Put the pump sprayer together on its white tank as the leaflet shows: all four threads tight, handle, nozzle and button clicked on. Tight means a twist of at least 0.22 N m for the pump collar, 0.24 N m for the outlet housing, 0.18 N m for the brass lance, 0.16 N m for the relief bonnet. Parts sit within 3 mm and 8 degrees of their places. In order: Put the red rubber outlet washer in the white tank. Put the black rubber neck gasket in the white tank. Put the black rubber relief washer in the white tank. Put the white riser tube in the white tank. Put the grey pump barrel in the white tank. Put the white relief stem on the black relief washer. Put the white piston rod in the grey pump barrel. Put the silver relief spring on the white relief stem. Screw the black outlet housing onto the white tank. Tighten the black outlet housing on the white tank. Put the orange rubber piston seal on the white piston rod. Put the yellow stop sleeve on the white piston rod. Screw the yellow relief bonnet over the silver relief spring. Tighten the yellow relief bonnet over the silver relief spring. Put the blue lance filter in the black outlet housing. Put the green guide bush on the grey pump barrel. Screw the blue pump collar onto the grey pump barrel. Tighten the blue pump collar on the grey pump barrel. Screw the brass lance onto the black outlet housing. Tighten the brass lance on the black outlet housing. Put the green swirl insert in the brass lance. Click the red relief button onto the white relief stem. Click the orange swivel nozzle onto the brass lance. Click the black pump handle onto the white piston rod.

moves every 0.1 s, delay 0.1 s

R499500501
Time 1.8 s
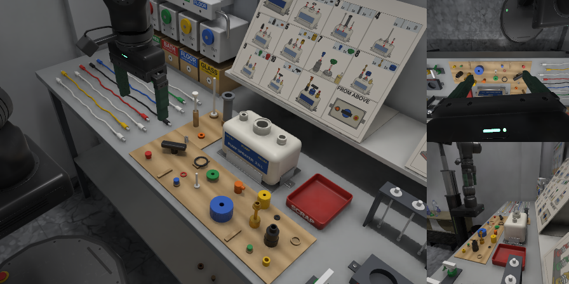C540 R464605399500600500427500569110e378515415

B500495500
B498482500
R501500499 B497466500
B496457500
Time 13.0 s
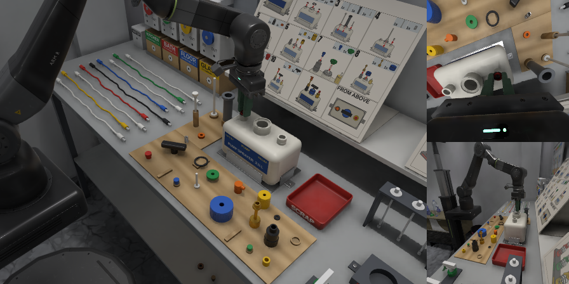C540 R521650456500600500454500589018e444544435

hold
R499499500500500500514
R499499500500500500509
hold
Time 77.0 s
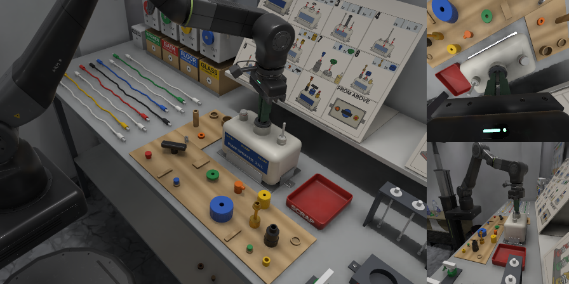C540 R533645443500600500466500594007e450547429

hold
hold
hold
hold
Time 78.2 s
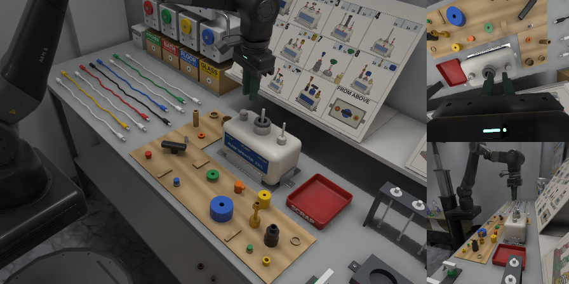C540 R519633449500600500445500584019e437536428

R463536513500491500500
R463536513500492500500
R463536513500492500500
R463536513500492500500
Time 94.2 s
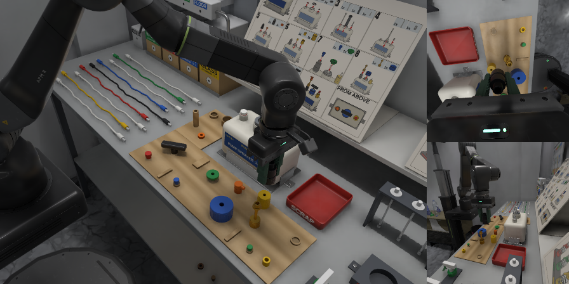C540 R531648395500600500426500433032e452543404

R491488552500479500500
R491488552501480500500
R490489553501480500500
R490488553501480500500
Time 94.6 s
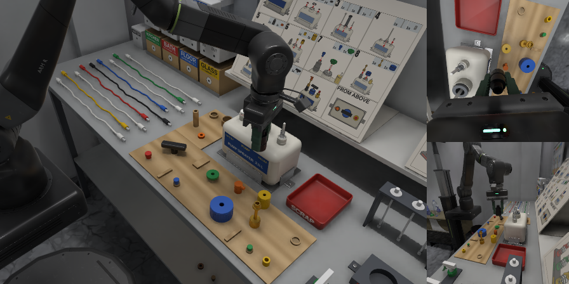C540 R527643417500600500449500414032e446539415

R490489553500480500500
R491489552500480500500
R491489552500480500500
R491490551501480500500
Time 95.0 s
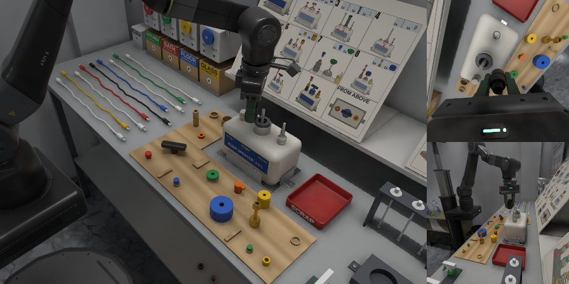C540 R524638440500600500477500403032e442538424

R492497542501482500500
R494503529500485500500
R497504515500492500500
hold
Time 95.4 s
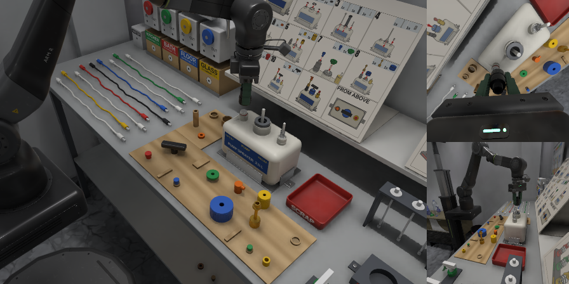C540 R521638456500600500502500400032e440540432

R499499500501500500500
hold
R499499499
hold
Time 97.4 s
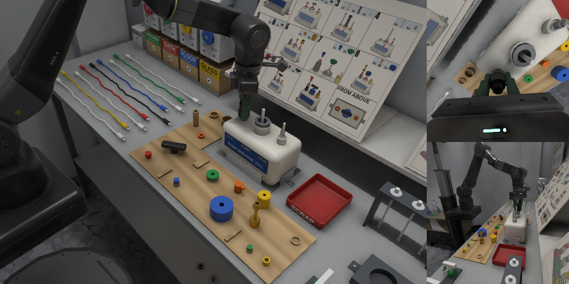C540 R521650456500600501491501400032e445544435

R499501499499554500500
R499501499500555500500
R499501499500555500500
R499501499500555500500
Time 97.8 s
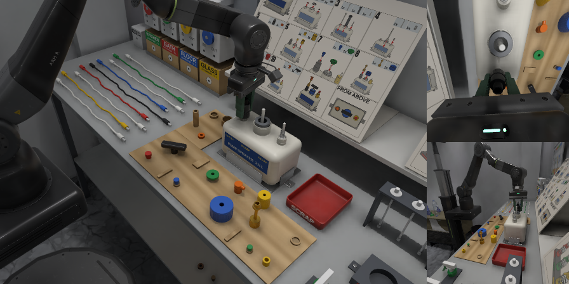C540 R521650456500600501429501429032e444544435

R499501499500555500500
R499501499500555500500
R499501499500555500500
R499501499500555500500
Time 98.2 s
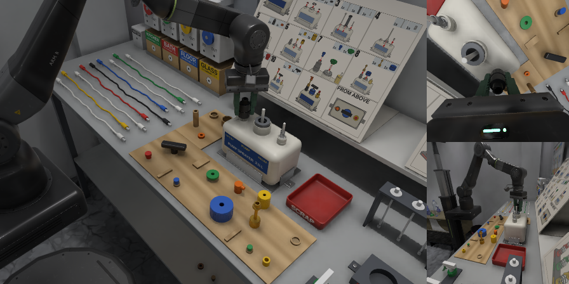C540 R521650456501600500401501511032e444544435

R499501499500555500500
R499501499500556500500
R499501499500556500500
R499501499500555500500
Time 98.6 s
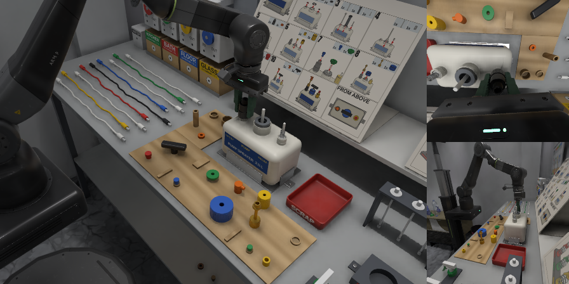C540 R521650456501600500432500573032e444544435

R499501499500555500500
R499501499500555500500
R499501499500555500500
R499501499500555500500
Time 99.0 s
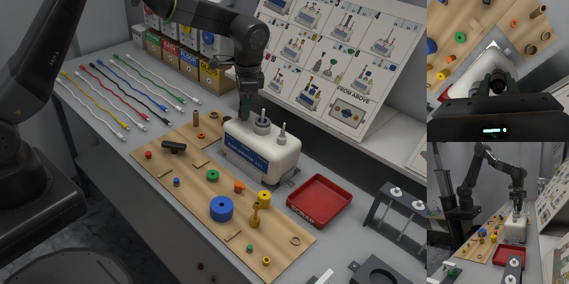C540 R521650456500600500514500599032e444544435

R500501499500555500500
R500501499500555500500
R500501499500555500500
R499501499500555500500
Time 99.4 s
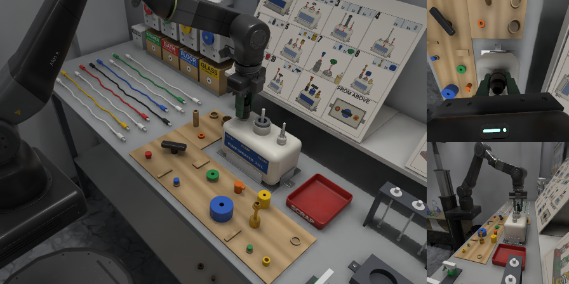C540 R521650456500600499575500567032e445544435

R499501499500556500500
R499501499500556500500
R500501499500555500500
R500501499500555499500
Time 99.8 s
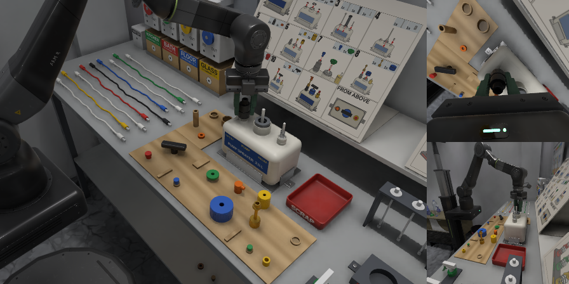C540 R521650456500600500598500482032e445544435

R500501499500555499500
R499501499500552500515
R499501499500533500510
R499501499500513499500
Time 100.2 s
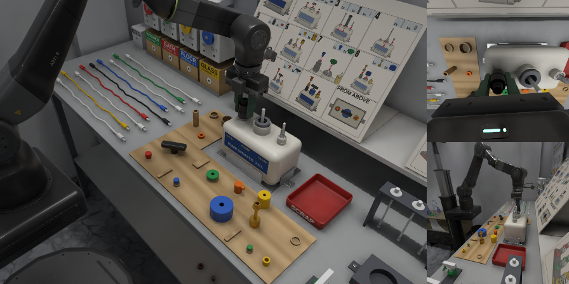C540 R521650456500600500566500425032e445544435

hold
R499499500500497500500
R499498500500479500500
R499499500500459500500
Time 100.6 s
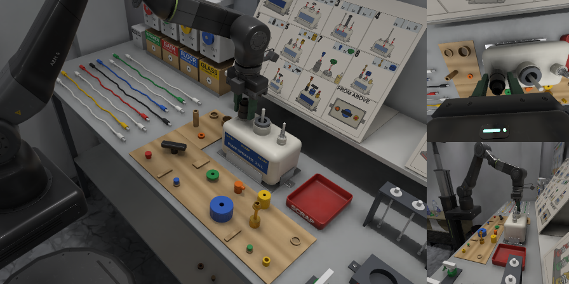C540 R522651456500600500573500432042e445544435

R499499500500450500500
R499499500500448500500
R499499500500448500500
R498499500500448500500
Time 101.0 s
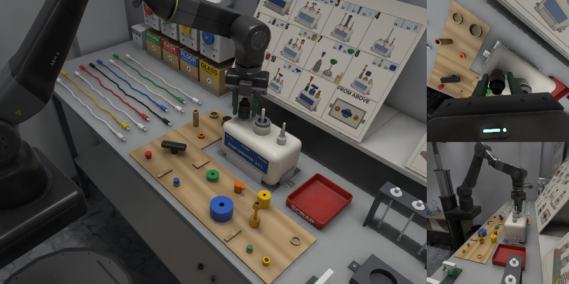C540 R522651456500600500600500491042e445544435

R498499500500448500500
R499499499500448500500
R499499499500448500500
R499499500500448500500
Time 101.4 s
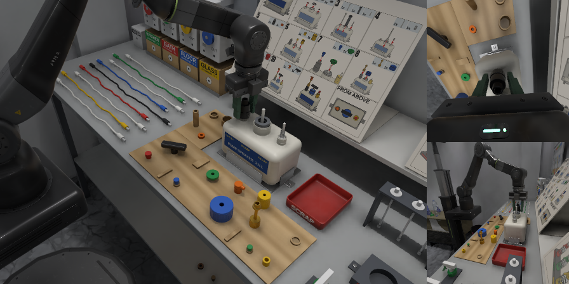C540 R522651456500600500578500563042e445544435

R499499500500448500500
R499499500500448500500
R499499500500448500500
R499499500500448500500
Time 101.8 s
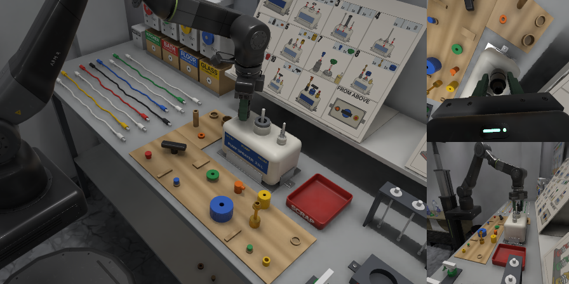C540 R522651456500600500503500600042e445544435

R499499500500448500500
R499500500500448500500
R498500500500448500500
R498499499500448500500
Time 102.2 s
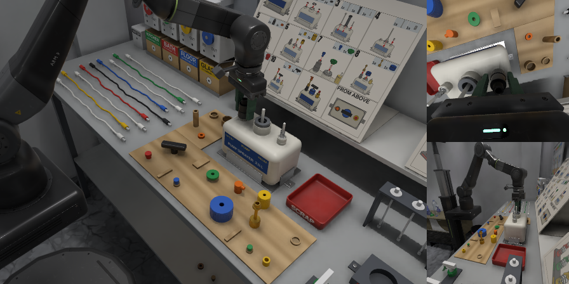C540 R522651456500600500440500580042e445544435

R499498499500448500500
R499499500500448500500
R499500500500448500500
R499499500500448500500
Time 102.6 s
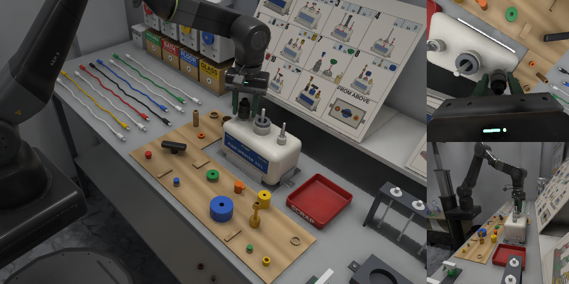C540 R522651456500600500401500516042e445544435

R499499500500448499500
R499499500500452499500
R498499500500470500500
R499499500500489500500
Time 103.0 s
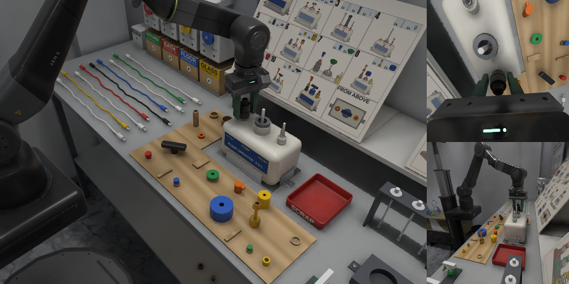C540 R522651456500600500416500446042e445544435

hold
R499499500500500500493
hold
hold
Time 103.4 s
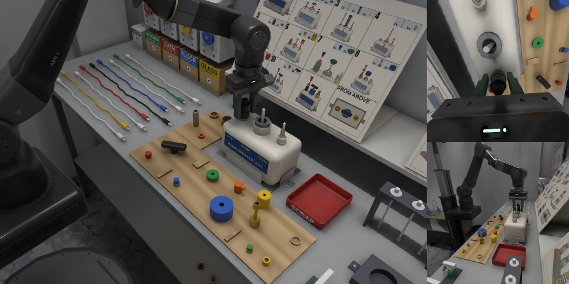C540 R522651456500600500417500444042e445544435

hold
hold
R498499500500500500493
hold
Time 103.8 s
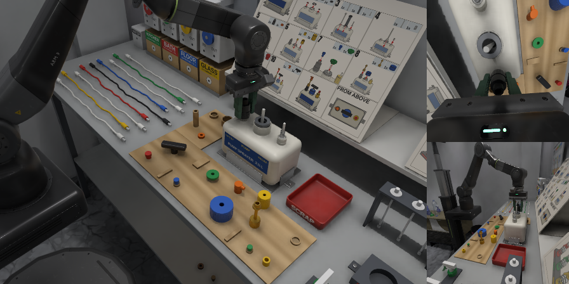C540 R522651456500600500417500445032e445544435

R499499500
hold
R499499500500500500493
R499499500500500500504
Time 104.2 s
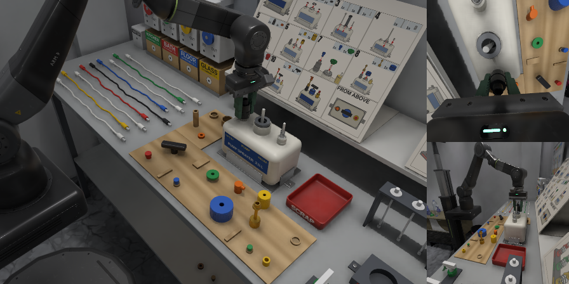C540 R522651456500600500417500445032e445544435

hold
hold
hold
hold
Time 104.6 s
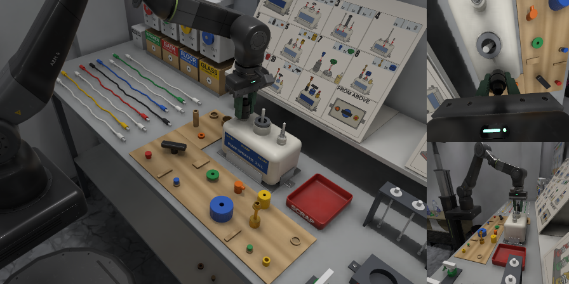C540 R522651456500600500417500445032e445544435

hold
R499499500500521500500
R499499500500543500500
R499499500500552499500
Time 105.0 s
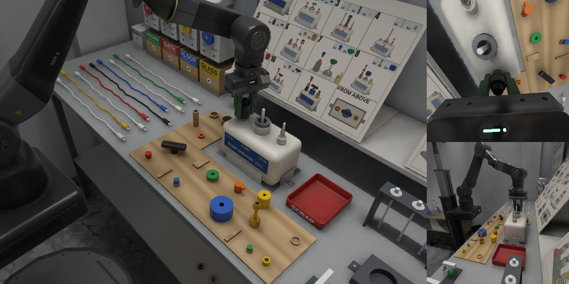C540 R521651456500600500407500463032e445544435

R499499500500552499500
R500499500500552500500
R500499500500552500500
R500499500500552499500
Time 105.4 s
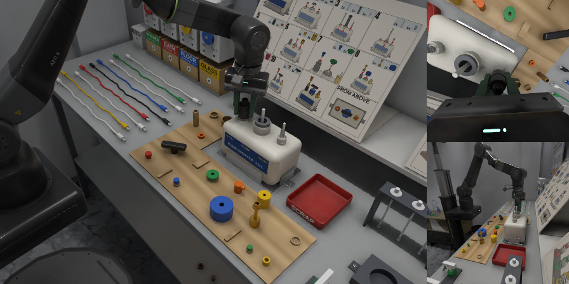C540 R521651456500600500407500538032e445544435

R500499500500552499500
R500499500500552500500
R500499500500552499500
R500499500500552499500
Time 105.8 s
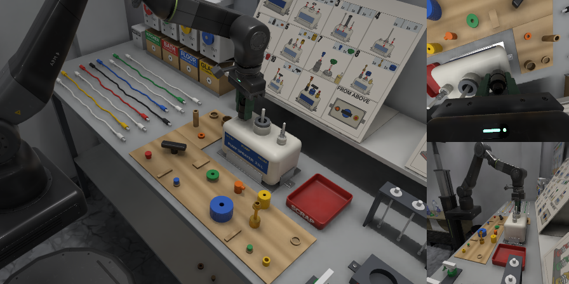C540 R521651456500600500459500591032e445544435

R500499500500552500500
R500499499500552500500
R500499499500552499500
R500499499500552500500
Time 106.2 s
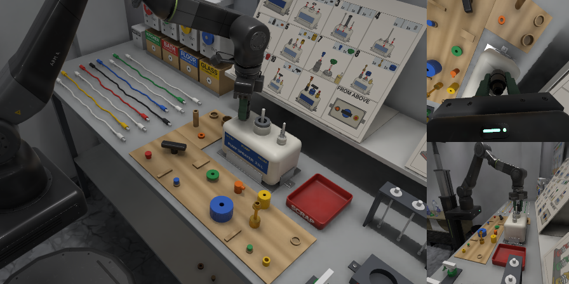C540 R521651456500600500543500590032e445544435

R500499499500552500500
R500499499499552500500
R500499499499552500500
R500499499499552500500
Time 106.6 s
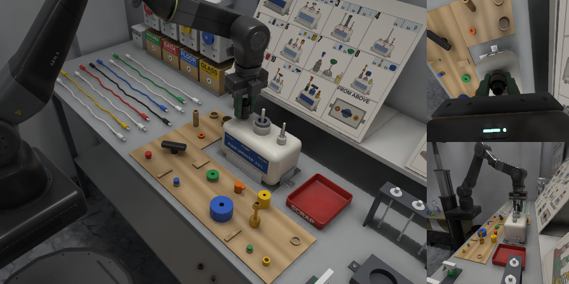C540 R521651456500600500590500544032e445544435

R500499499499552500500
R500499498499552500500
R500499498500552500500
R499499498500552500500
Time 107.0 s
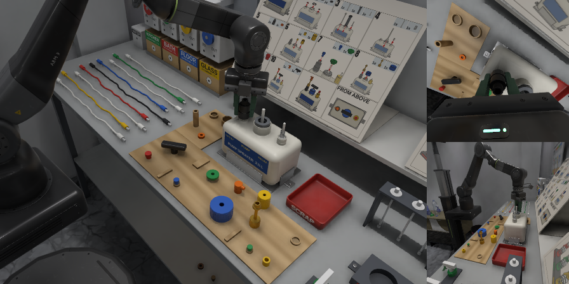C540 R521651456500600500595500470032e445544435

R499499499500549500514
R499499499500531500510
hold
hold
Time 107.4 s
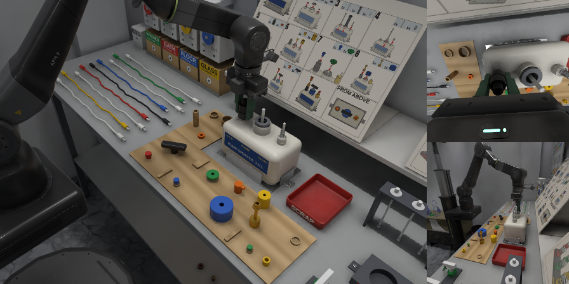C540 R522651456500600500565500424032e445544435

R499499499500500500500
hold
R499499500500497500500
R499499500500479500500
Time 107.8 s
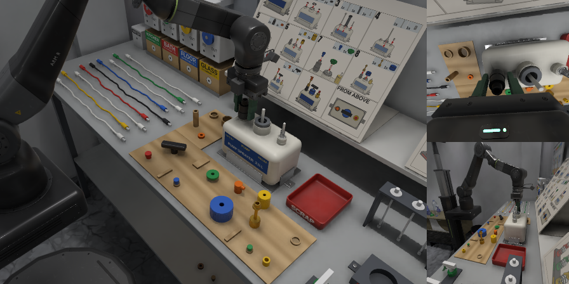C540 R522651456500600500565500424042e445544435

R499499500500459500500
R498499500500450500500
R498499500500448500500
R499499500500448500500
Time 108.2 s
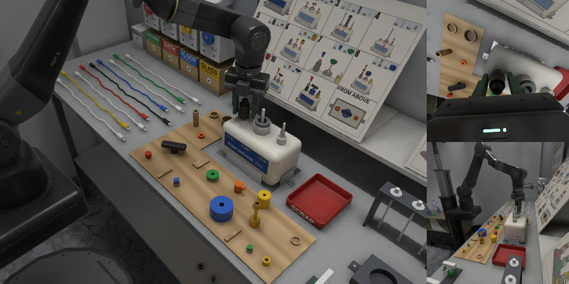C540 R522651456500600500596500472042e445544435

R499499499500448500500
R499500499500448500500
R499499500500448500500
R499499500500448500500
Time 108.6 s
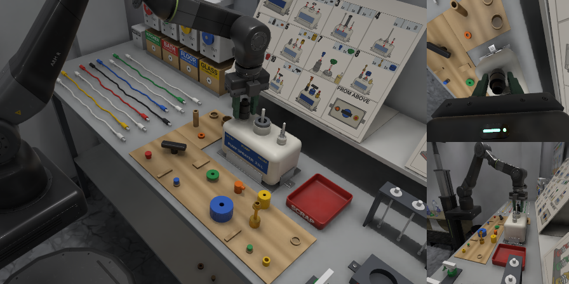C540 R522651456500600500584500555042e445544435

R499499500500448500500
R499499500500448500500
R498499500500452500500
R498499500500469500500
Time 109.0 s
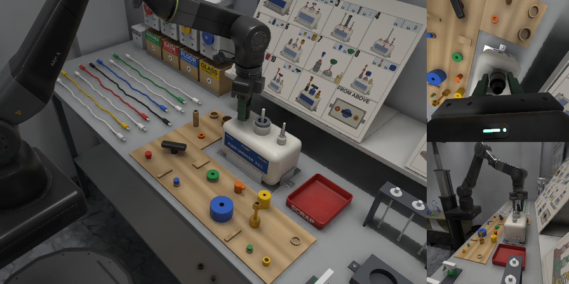C540 R522651456500600500524500597042e445544435

hold
hold
hold
R499499500500479500500
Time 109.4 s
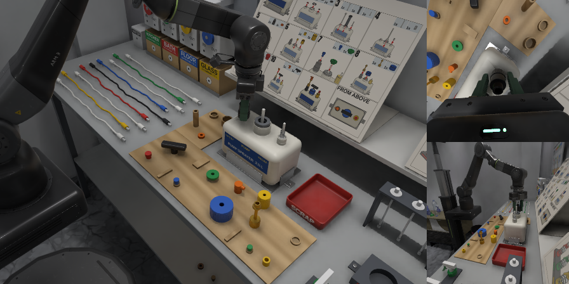C540 R522651456500600500514500599042e445544435

R499499500500457500500
R499499500501449500500
R499499499501448500500
R499499499500448499500
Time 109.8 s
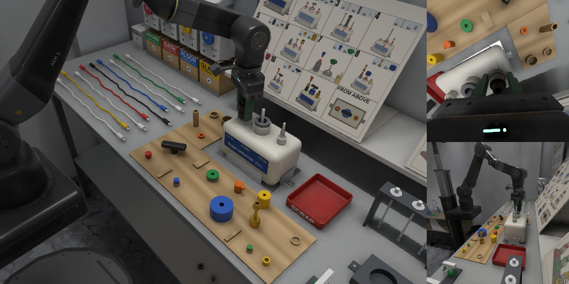C540 R522651456500600500448500586042e445544435

R499499500500448499500
R498499501500448500500
R499499500500448500500
R499499500500448500500
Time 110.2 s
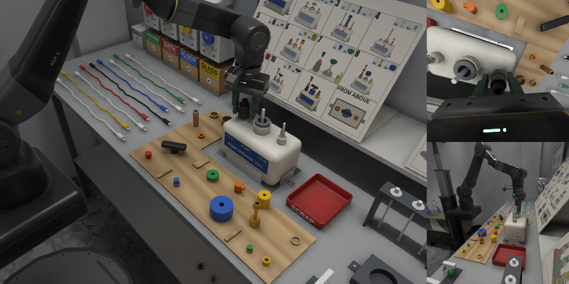C540 R522651456500600500403500526042e445544435

R499499499500448500500
R499499500500448499500
R499499500500452499500
R498499500500469500500
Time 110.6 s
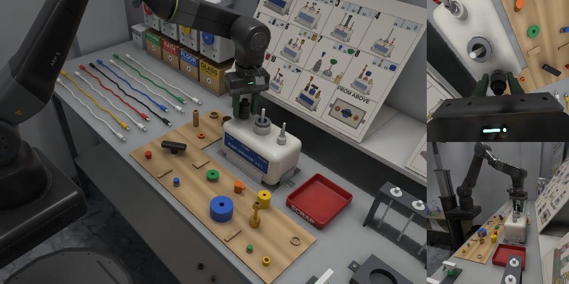C540 R522651456500600500408500461042e445544435

hold
hold
R499499500500500500493
hold
